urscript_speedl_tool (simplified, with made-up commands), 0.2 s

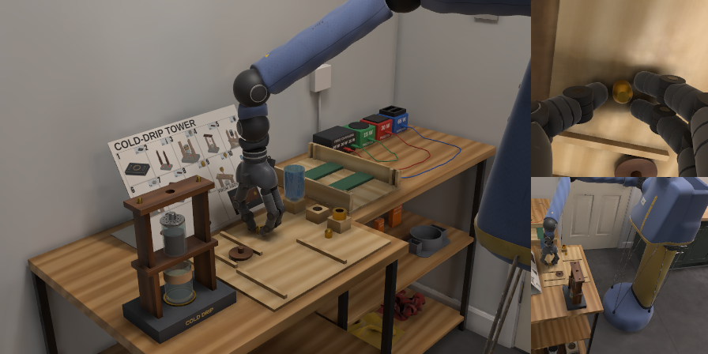R -32 748 1446, 3 100 -2, 83 -3 -56, 23, tips 0 -23 176, 15 23 177, -15 22 178. Camera 1560, -1 39 92, 100 2 0

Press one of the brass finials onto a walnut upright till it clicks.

speedl(in_tool([-0.001, -0.001, 0.004, 0.00, 0.00, 0.00]), a=5)
rq_move(214)
set_thumb([0.000, -0.037, 0.016])
set_index([0.000, 0.023, 0.011])
set_middle([0.000, 0.029, 0.010])
